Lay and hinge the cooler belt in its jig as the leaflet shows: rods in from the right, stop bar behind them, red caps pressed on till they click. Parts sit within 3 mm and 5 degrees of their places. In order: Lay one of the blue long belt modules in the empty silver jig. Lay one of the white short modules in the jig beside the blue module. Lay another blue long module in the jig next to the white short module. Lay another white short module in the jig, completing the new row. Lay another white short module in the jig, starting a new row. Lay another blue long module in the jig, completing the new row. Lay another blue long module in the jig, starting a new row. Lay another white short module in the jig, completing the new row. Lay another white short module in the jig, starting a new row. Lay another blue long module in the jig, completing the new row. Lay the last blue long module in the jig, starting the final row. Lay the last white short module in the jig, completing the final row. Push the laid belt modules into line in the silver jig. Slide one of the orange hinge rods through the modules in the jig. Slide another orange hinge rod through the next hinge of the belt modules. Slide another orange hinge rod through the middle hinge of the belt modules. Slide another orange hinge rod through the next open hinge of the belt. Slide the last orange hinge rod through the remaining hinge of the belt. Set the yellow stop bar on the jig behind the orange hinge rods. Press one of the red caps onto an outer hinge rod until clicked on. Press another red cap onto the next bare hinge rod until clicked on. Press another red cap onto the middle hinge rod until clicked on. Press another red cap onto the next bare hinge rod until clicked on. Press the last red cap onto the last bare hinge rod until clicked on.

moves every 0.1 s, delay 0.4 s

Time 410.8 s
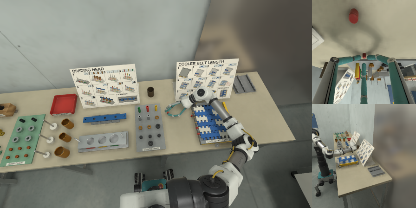C561 R520745372430571493474465410022t500483700i515509699m485509700e613700299 E494560

R499499499m504498500
Rt500504500i496498500m504498500
Rt500503499i496498499m503498499
Rt500507497i491494496m507496497
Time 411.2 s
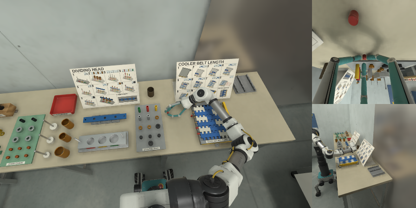C561 R520745372430571493474465410017t500486700i513507699m486508699e613700299 E494560

Ri492494496
Rt500507498i492492497m506496498
Ri493491497m504498499
hold
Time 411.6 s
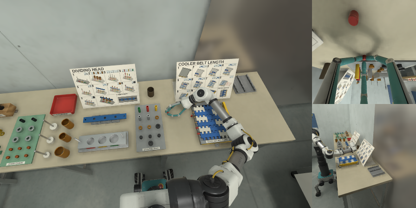C561 R520746372430571493474465410009t500489699i510508700m492505698e613700299 E494560

Rt500505499i496493498m500501500
Ri496493498
Ri496492497
R500497499t500505498m501500500
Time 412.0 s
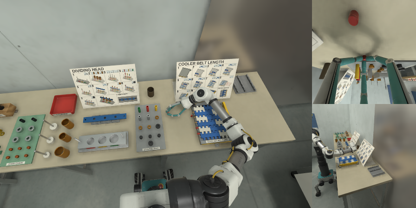C561 R520746372430571493474465410007t500490699i509507699m494503698e613700299 E494560

R501494499i495493497m502499499
R504490498501500498500
R507486496501500495500
R511484493502499488500i494492497
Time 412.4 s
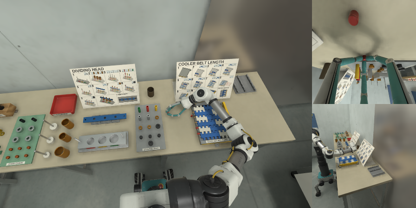C561 R520746372430571493474465410008t500489700i510507699m494504698e613700299 E494560

R514484489503499480500t500506498
R517487484504498472500i493492497m502499499
R519490481506498466500t500507498i492491497m503498499
R520493479506498462500
